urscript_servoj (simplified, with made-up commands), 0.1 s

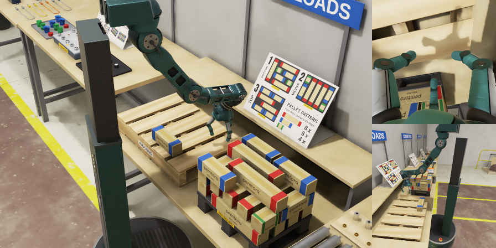R joints -9 27 54 21 -112 36, 458 93 184, 3 -1 -100, 91 -42 4, 83, tips 0 -51 153, 43 25 152, -43 25 152. Torso joints 788. Base. Camera -315 -1627 1520, 27 78 -56, 95 -33 -1
servoj([-0.1525, 0.4733, 0.9353, 0.3746, -1.9589, 0.6261])
rq_move(111)
set_thumb([0.000, -0.051, 0.153])
set_index([0.043, 0.025, 0.152])
set_middle([-0.043, 0.025, 0.152])
set_torso([0.788])
set_base([0.000, 0.000, 0.0000])

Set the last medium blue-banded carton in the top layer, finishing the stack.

servoj([-0.2277, 0.3080, 1.1709, 0.4793, -1.9600, 0.8160])
rq_move(110)
set_thumb([0.000, -0.050, 0.153])
set_index([0.044, 0.025, 0.153])
set_base([0.000, 0.000, -0.0005])
